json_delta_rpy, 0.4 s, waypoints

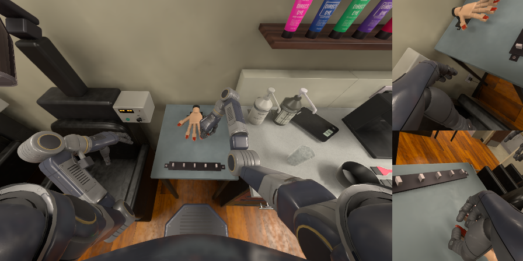R 497 -65 62, -5 0 -100, -53 84 3, 4, tips 18 33 106, 18 61 108, 6 43 74, -10 41 65, -22 40 59. L 359 329 152, 0 0 -100, -86 52 0, 96, tips 15 12 123, 21 -106 124, 4 -106 125, -12 -107 122, -28 -104 102. Base. Head 0 54. Camera 107 1 662, 58 0 -81, 0 -100 0

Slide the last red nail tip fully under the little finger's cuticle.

{"right": {"position": {"x": -0.6, "y": 1.8, "z": 0.0}, "rotation": {"roll": -0.4, "pitch": -3.0, "yaw": 1.5}, "thumb": {"thumb_x": -0.1, "thumb_y": 0.1, "thumb_z": 0.0}, "middle": {"middle_x": 0.0, "middle_y": 0.2, "middle_z": -0.3}, "ring": {"ring_x": 0.0, "ring_y": -0.9, "ring_z": 0.4}, "little": {"little_x": 0.1, "little_y": -0.4, "little_z": 0.2}}, "left": {"position": {"x": 0.0, "y": 0.1, "z": 0.0}}, "base": {"forward": 0.0, "left": -0.1, "turn_left": 0.0}, "head": {"pan": 0.0, "tilt": -0.1}}
